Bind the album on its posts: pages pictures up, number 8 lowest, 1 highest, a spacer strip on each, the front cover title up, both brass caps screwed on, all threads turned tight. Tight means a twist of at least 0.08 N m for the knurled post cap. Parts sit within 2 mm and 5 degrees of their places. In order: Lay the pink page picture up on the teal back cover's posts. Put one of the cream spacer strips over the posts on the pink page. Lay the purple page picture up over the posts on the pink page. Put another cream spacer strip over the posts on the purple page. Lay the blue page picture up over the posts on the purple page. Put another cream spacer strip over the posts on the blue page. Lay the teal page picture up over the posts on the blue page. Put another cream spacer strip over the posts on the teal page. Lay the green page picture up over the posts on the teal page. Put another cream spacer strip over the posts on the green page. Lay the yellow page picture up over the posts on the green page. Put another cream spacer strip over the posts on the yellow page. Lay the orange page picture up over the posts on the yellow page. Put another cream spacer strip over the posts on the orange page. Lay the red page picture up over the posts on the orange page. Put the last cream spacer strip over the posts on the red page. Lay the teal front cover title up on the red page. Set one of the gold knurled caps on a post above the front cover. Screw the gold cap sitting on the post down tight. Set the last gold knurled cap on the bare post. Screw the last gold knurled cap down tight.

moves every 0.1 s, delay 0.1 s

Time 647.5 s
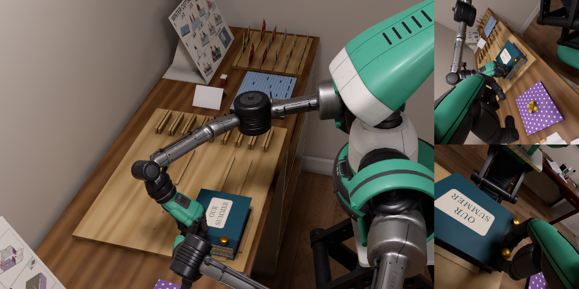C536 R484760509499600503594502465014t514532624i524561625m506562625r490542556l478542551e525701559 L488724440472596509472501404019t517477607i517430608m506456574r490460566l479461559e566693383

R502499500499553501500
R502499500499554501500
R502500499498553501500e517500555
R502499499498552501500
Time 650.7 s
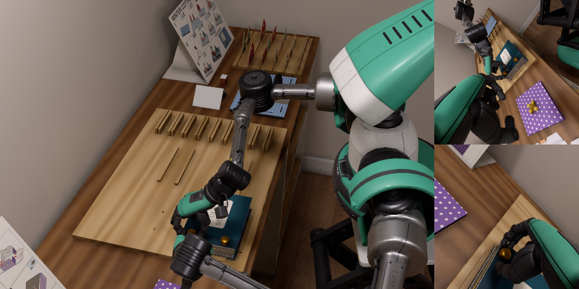C536 R485760508500600503400500503028t515525624i524568625m506569626r490541565l478540558e529701587 L488723440472595509472501404019t517477607i517430608m506456574r490460566l479461559e566693383

R501500501499447499500r500499501e515490534
R500500501499449499500l500499501
R500500501499453499500e507485515
R499499501499457499500
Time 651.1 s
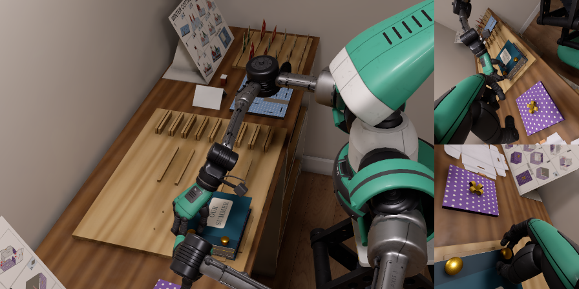C536 R485760508500600503424502435028t515525624i524568625m506569625r490540566l479539560e534697600 L488724440472596509472501404019t517477607i517430608m506456574r490460566l479461559e566693383

R498499501499459499500
R498499501499460499500
R499500501499458499500
R499500501500454499500
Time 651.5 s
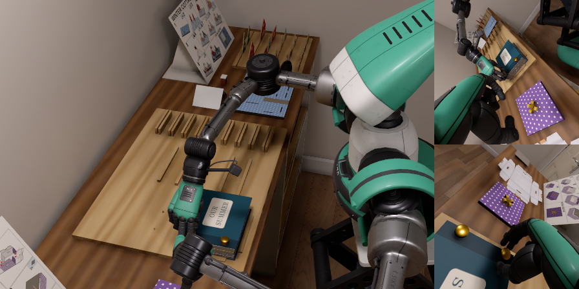C536 R485760508500600503473503404028t515525624i524568625m506569625r490540566l479539560e535696600 L488724440472595509472501404019t517477607i517430608m506456574r490460566l479461559e566693383

R499500500500450500500
R500499500499448500500e484509461
R500500500500447499500
R499499500500447499500
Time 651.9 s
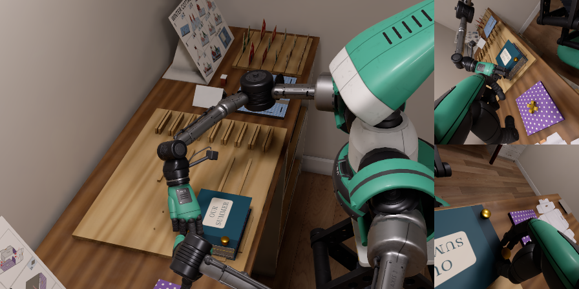C536 R485760509499600502542502409028t515525624i524568625m506569625r490540566l479539560e530702589 L488723440472596509472501404019t517477607i517430608m506456574r490460566l479461559e566693383

R499500500501447499500t500503500i500497500m500495500
R499500500501447500500t500504500i500496500e492492437
R499499500501450500500i500496500m500494499
R499498500501458500500t500503500i500496500m500495500
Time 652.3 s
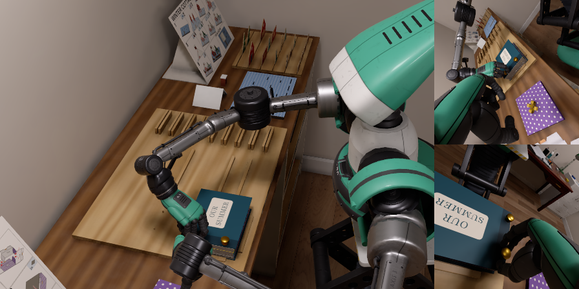C536 R484760508500600501592501462022t515528624i524565625m506565625r490540566l479539560e525702566 L488724440472596509472501404019t517477607i517430608m506456574r490460566l479461559e566693383

R500499501502469500500t500503500i500496500m501500500
R499500501502484501500t500503500i500496500m500501500
R499500502501495501500t500499500i500499500m500498499
Rt500504499i500499499m500494498r500500499l500501499
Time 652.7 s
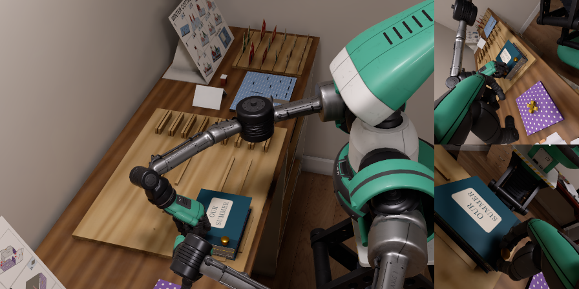C536 R484760508500600502600500497017t515530624i524562626m506564625r490540566l479539560e526700550 L488724440472595509472501404019t517477607i517430608m506456574r490460566l479461559e566693383

Rt501509497i499496498m500493498r500500497l501500497
Rt501510497l501500497
Rt501507498m500495498r500500497l501500497
R500500500500505500500r500500497l501500497
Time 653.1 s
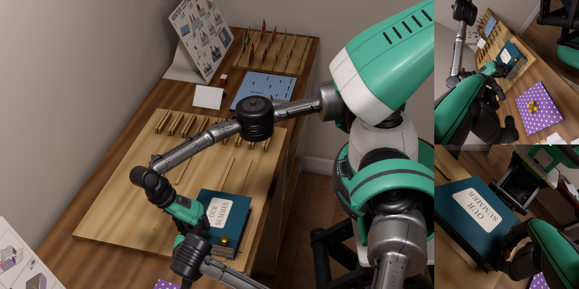C536 R484760509500600502600500497015t515531624i523561625m506562625r491540563l479539557e526700550 L488724440472596509472501404019t517477607i517430608m506456574r490460566l479461559e566693383

R500500500500516500500r500500497
R500500500500529501500r500500497l500500498e497502535
R501500501500542501500
R501500501499549501500t500508498r499501497l500501498
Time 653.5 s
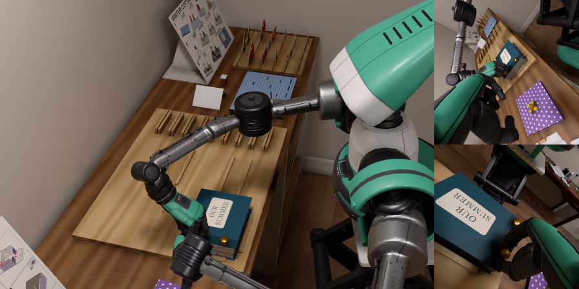C536 R484760509499600503595502469015t516531624i523561625m507562625r491540560l479539554e525701557 L488724440472595509472501404019t517477607i517430608m506456574r490460566l479461559e566693383

R501500500499553501500t500509497m499494498e508505563
R501500500499553501500t500511497i499496499m499493498
R502500499499553501500r500501499l500501499e515498555
R502500499499553501500
